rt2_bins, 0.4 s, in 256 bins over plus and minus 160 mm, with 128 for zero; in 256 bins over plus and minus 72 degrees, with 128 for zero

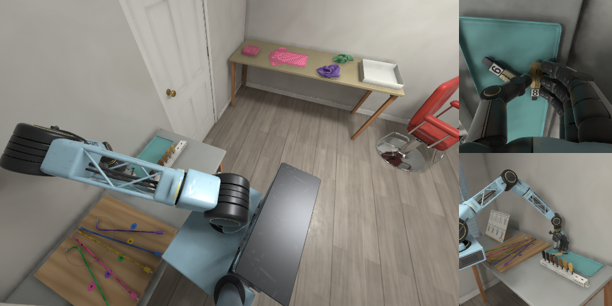R 812 52 13, 8 2 -100, 99 13 8, 13, tips 0 -18 174, 30 18 178, 0 18 177, -30 18 177. Base. Camera -25 141 967, 28 -50 -82, -87 -49 0

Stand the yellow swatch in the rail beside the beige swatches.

0 126 126 128 128 128 128 228 128 125 128 128 130 128 128 131 128 128 130 128 128 128 128
